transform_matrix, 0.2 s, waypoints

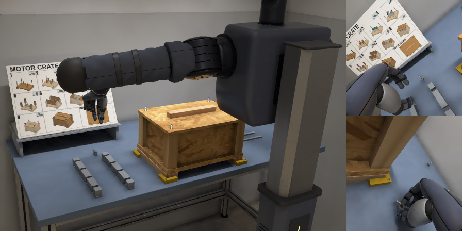R 592 -259 15, 0 0 -100, 73 69 0, 4, tips 15 34 124, 15 61 125, 6 44 72, -10 40 64, -21 39 57. L 521 360 202, 0 0 -100, -100 1 0, 27, tips 15 -26 125, 23 -68 125, 6 -68 126, -10 -40 66, -22 -39 60. Base. Camera -809 801 737, 81 -47 -35, -48 -87 4
right matrix: -0.686 0.727 0.004 0.592 0.728 0.686 -0.001 -0.259 -0.003 0.002 -1.000 0.015; gripper: 0.004; thumb: 0.015 0.034 0.124; index: 0.015 0.061 0.125; middle: 0.006 0.044 0.072; ring: -0.010 0.040 0.064; little: -0.021 0.039 0.057
left matrix: -0.011 -1.000 0.003 0.521 -1.000 0.011 0.003 0.360 -0.003 -0.003 -1.000 0.202; gripper: 0.027; thumb: 0.015 -0.026 0.125; index: 0.023 -0.068 0.125; middle: 0.006 -0.068 0.126; ring: -0.010 -0.040 0.066; little: -0.022 -0.039 0.060
base: 0.000 0.000 0.000

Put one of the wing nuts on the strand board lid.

right matrix: -0.686 0.727 0.004 0.592 0.727 0.686 -0.001 -0.259 -0.004 0.002 -1.000 0.034; gripper: 0.000; thumb: 0.015 0.037 0.123; index: 0.015 0.058 0.124; middle: 0.006 0.044 0.068; ring: -0.010 0.040 0.061; little: -0.020 0.039 0.055
left matrix: -0.011 -1.000 0.003 0.520 -1.000 0.011 0.003 0.360 -0.003 -0.003 -1.000 0.202; thumb: 0.014 -0.026 0.125
